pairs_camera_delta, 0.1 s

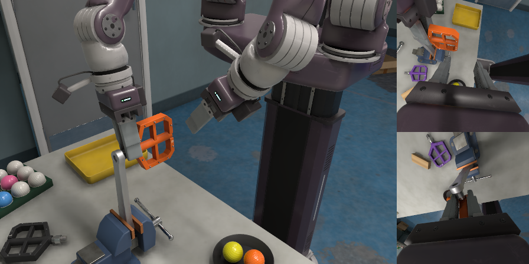R -127 33 648, 15 92 37, -51 -25 82, 23. L 15 -25 637, -46 42 78, 72 -35 60, 55. Base. Camera 614, 1 -86 -51

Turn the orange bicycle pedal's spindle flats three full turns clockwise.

R: position x=-1 y=+0 z=+0 rotation rx=-9.1 ry=+6.1 rz=-7.3 grip=-23 | L: position x=-1 y=+0 z=+0 | base forward=+0 left=+0 turn_left=+0.0
